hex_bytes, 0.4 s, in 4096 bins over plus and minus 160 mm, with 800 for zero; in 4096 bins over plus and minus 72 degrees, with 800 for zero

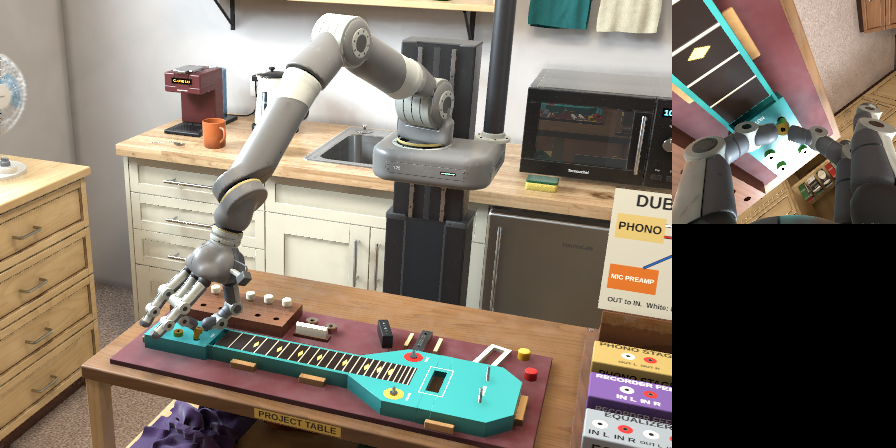R -250 743 1394, -29 94 -20, -75 -35 -56, 11, tips 0 -19 158, 30 103 174, 0 15 160, -30 95 176. Base. Camera 809, 1 35 94, 100 -2 0

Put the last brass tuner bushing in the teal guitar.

8057E483A88A7FB7FBFFF800800800800800800800800800800800800800800800
